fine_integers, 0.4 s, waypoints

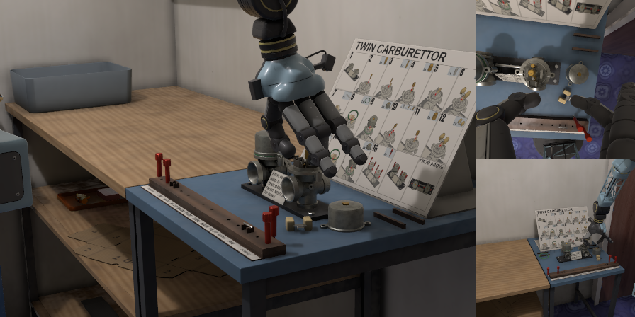R 698 1 913, 19 -7 -98, -15 -99 4, 51, tips 0 -38 162, 30 121 161, 0 36 164, -30 123 158. Base. Camera -172 -953 1232, 59 77 -24, 79 -62 -3
69781,120,91256,30659,-2188,3075,5145,0,-3849,16159,3034,12055,16068,0,3626,16380,-3034,12321,15841,0,0,0

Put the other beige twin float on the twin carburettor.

67458,-1746,88020,30643,5029,4692,5262,0,-3891,16127,3034,12351,15788,0,3690,16414,-3034,12507,15718,-13,0,2
